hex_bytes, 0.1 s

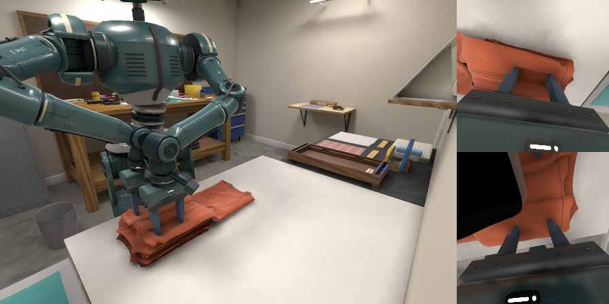R -228 371 536, 0 100 -1, -71 -1 -71, 56. L -147 371 459, 0 100 0, -71 0 -71, 56. Base. Camera 430, 1 35 94, 100 -1 0

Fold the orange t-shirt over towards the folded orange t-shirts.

7FD7ED8048008008007DF7FF7EF8078008008007DC800800800
